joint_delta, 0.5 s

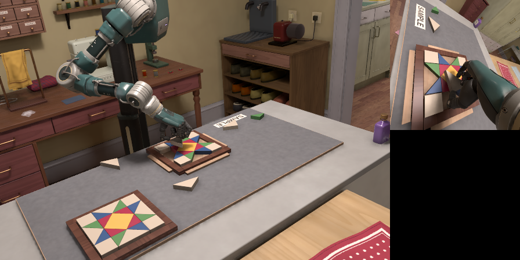R joints -49 21 37 123 62 -56 -39, 232 -360 64, 0 0 -100, 96 27 0, 25, tips 16 19 107, 17 74 107, 7 44 68, -10 41 61, -22 40 55. Torso joints 895. Base. Camera 631 -1502 664, -25 87 -42, 97 23 -9

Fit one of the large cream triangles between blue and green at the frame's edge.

R594621384459548456418498t500501499i500498500m500500500r500499500l500500500
